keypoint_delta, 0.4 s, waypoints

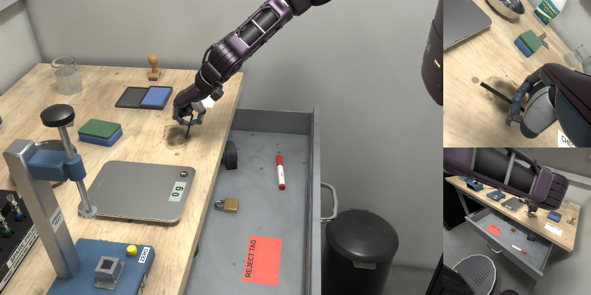R -106 590 872, 0 100 0, -98 0 18, 0, tips 15 30 90, 17 43 91, 5 38 52, -9 36 47, -18 35 43. Camera 786, -3 60 80, 100 4 0

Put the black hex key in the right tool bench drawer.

R632504417t501508496i501491494m500500500r500500500l500500500
